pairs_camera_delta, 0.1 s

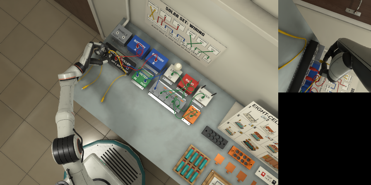R -159 -227 1373, 92 -13 38, -21 -96 16, 0, tips 25 53 154, 27 77 156, 10 64 89, -14 61 80, -31 59 72. Base. Camera 1404, 1 -16 -99

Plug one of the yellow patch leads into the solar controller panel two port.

position x=+0 y=-1 z=+2 rotation rx=+0.2 ry=+0.0 rz=-0.5 thumb thumb_x=+1 thumb_y=+6 thumb_z=-3 index index_x=+1 index_y=-7 index_z=-3 middle middle_x=+0 middle_y=+0 middle_z=+0 ring ring_x=+0 ring_y=+0 ring_z=+0 little little_x=+1 little_y=+0 little_z=+0 | base forward=+0 left=+0 turn_left=+0.0
